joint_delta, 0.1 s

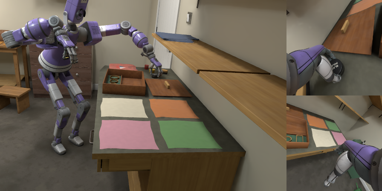R joints 126 71 -66 115 77 -86 42, 515 -293 223, 0 0 -100, 100 0 0, 96, tips 15 -12 123, 21 106 124, 4 106 125, -13 107 122. L joints -27 125 28 75 106 -24 19, 628 443 25, 0 0 -100, -100 -9 0, 55, tips 15 -12 124, 24 -82 125, 6 -83 125, -10 -40 61. Torso joints 316. Base. Camera 1690 -1075 585, -56 73 -38, 77 64 9

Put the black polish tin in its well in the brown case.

Rt500500500i500500500m500500500r500500500 L501500500500500500500485t501483498i499509499m500510498r500499498 B500500500
